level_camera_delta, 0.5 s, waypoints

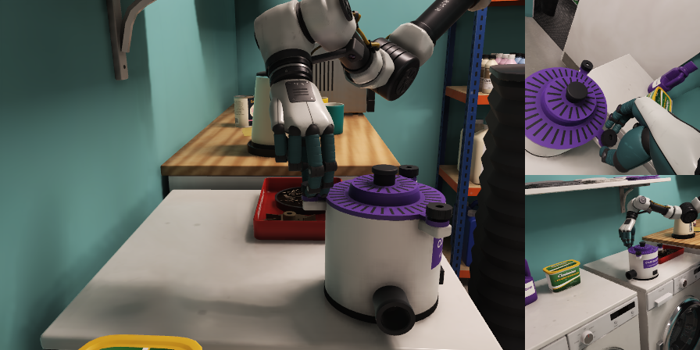R 62 187 593, 0 100 0, 17 0 -99, 28, tips 15 25 125, 24 69 125, 7 68 126, -10 40 66, -22 39 60. Base. Camera 354, -1 28 96, 100 3 0

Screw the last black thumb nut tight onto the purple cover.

R501499498499447500480t500507498i499494499m500493499r500500500l500500499 B501500500
